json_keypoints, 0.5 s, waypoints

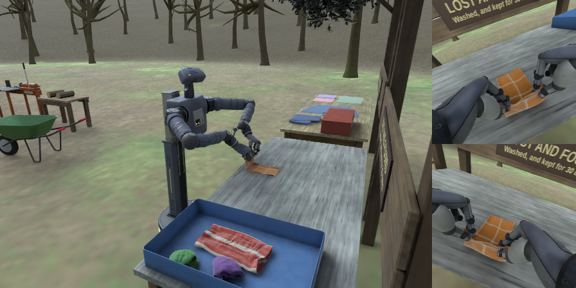R 512 -45 881, 8 37 -93, 100 -3 7, 0, tips 14 37 126, 23 48 125, 7 52 127, -10 43 56, -22 42 51. L 514 49 881, 5 -37 -93, -100 3 -7, 0, tips 14 -41 125, 25 -47 125, 7 -50 126, -10 -43 56, -22 -41 51. Base. Camera 1160 -1661 1616, -45 82 -34, 88 47 -2
{"right": {"points": [502.8, -89.3, 992.6, 501.9, -44.7, 880.8, 521.8, -45.2, 882.2], "thumb": [14.5, 36.7, 126.0], "index": [23.3, 47.9, 124.9], "middle": [6.6, 52.1, 127.5], "ring": [-10.0, 43.1, 55.8], "little": [-21.9, 41.9, 50.6]}, "left": {"points": [507.8, 93.8, 992.3, 504.1, 49.5, 880.3, 524.1, 48.9, 881.7], "thumb": [14.2, -40.6, 124.7], "index": [24.8, -47.2, 124.7], "middle": [6.9, -50.5, 126.3], "ring": [-10.4, -43.3, 55.6], "little": [-21.8, -41.4, 50.7]}, "base": [0.0, 0.0, 0.000]}

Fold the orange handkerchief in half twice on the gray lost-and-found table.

{"right": {"points": [584.1, -94.2, 1003.7, 576.1, -49.6, 892.1, 596.1, -50.9, 891.9], "thumb": [20.7, 81.5, 101.3], "index": [17.4, 30.5, 115.5], "middle": [3.7, 28.4, 112.6], "ring": [-10.2, 43.3, 55.7], "little": [-21.5, 41.9, 50.5]}, "left": {"points": [595.4, 88.9, 1002.7, 581.1, 45.4, 891.3, 601.1, 43.9, 891.1], "thumb": [20.5, -80.6, 101.7], "index": [16.9, -29.6, 115.5], "middle": [3.7, -30.4, 113.4], "ring": [-10.7, -43.7, 55.3], "little": [-21.2, -40.9, 51.3]}}
